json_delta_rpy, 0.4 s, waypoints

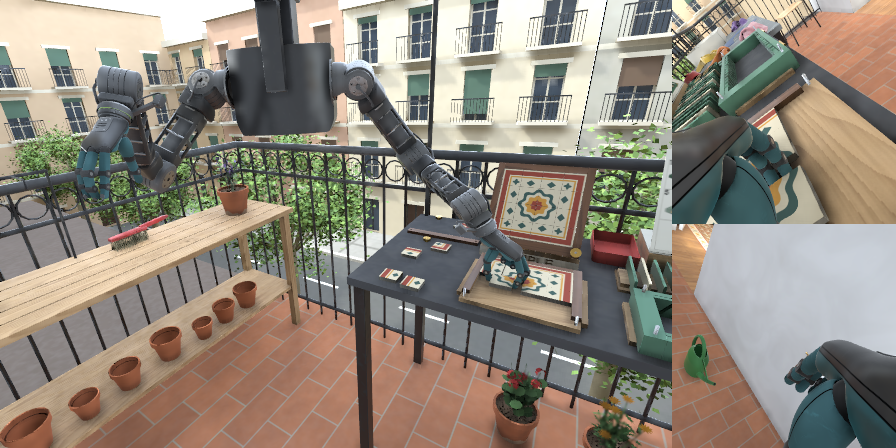R 557 -244 375, 0 0 -100, 100 0 0, 96, tips 15 -12 123, 21 106 124, 4 106 125, -13 107 122. L 374 630 32, -1 2 -100, -49 -87 -2, 50, tips 13 -13 124, 24 -78 125, 6 -78 125, -10 -43 56. Base. Camera 1209 273 533, -93 -10 -36, -8 99 -6

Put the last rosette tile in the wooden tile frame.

{"right": {"position": {"x": -0.1, "y": 0.1, "z": 0.0}}, "left": {"position": {"x": -2.3, "y": 2.0, "z": -2.6}, "rotation": {"roll": 0.7, "pitch": -0.3, "yaw": 0.0}, "grip": 0.38, "thumb": {"thumb_x": 0.5, "thumb_y": -3.9, "thumb_z": 0.0}, "index": {"index_x": 0.1, "index_y": 2.0, "index_z": 0.0}, "middle": {"middle_x": 0.1, "middle_y": 2.2, "middle_z": -0.1}, "ring": {"ring_x": 0.0, "ring_y": -0.1, "ring_z": 0.0}}}
